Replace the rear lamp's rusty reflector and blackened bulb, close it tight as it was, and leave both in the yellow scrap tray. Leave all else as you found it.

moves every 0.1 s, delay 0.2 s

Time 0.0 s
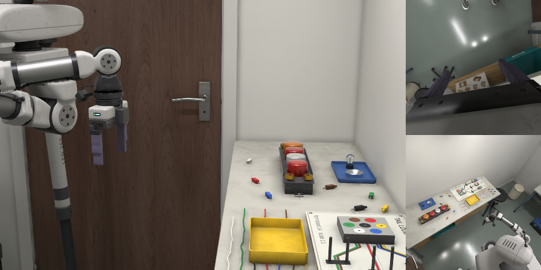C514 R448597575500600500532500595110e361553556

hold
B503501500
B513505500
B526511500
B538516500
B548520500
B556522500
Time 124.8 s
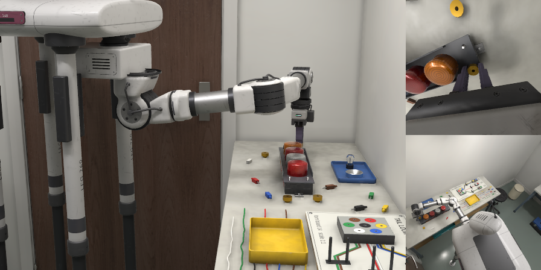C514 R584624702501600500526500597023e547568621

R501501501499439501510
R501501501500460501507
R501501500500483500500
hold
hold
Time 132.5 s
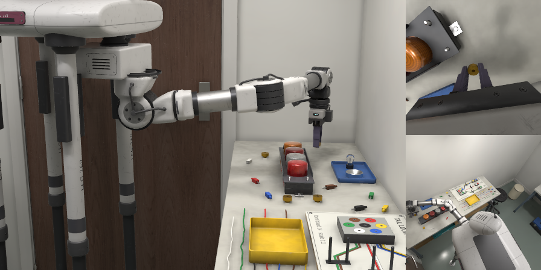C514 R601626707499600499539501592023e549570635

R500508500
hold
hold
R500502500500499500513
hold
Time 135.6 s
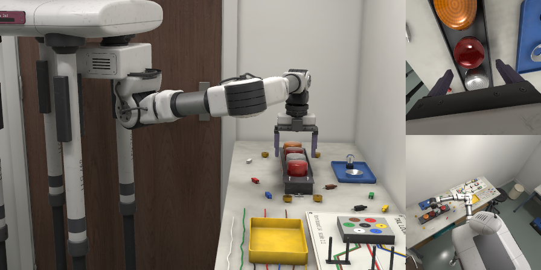C514 R574621661500600500600500490098e530562584

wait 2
R500509500e500508500
R501517500500501500460
R500515500500501500460
R500505500500500500460
hold
R501500499500500500460
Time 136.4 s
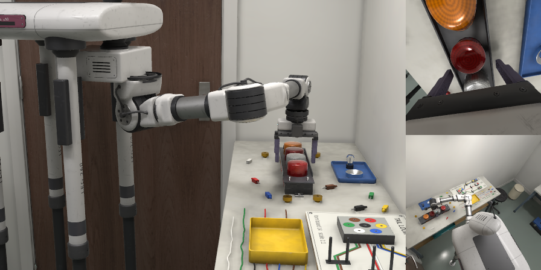C514 R574625661500600500599500490098e530565584

R501500499500500500490
R501500500500500500490
R500500500500500500490
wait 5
R500482500
R500464500
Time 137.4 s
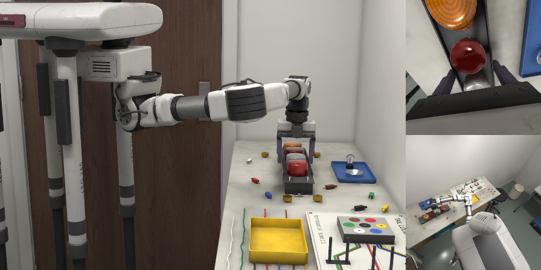C514 R574626661500600500600500490083e530565584

R500454502
R500457506500502499500
R502469520500509499500
R504481535500517500500
R506495548500526500500
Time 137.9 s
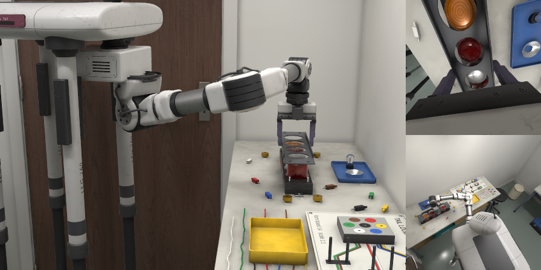C514 R574610662500600500599500489083e529557585

R507503555500531499500
R506508558500533499500
R506509558500532499500
R506509558500531499500
R507509557500531499500
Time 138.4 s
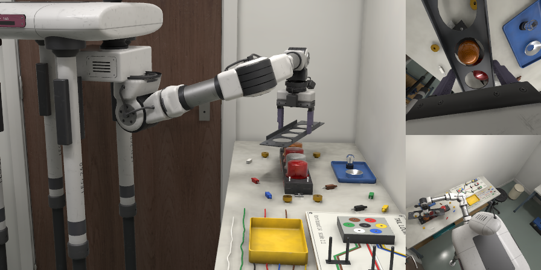C514 R577607686500600500584500446083e539552606

R506509557501531499500
R506510557501532499500
R506512557501535498500
R506516554500536498500
R505523543500525499500
